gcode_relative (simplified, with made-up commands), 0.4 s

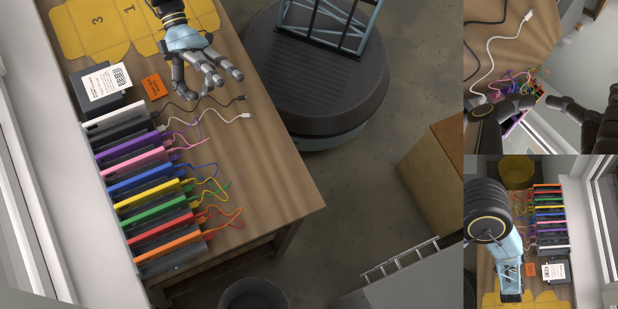R 580 -178 878, 69 62 -38, -12 61 78, 16, tips 0 -21 157, 30 124 157, 0 18 160, -30 125 157. Camera 1074 108 2052, -31 -13 -94, -38 92 0

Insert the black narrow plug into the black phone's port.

G91 G1 X-27.6 Y20.9 Z-0.6 A-19.6 B-0.3 C27.4 S15.4
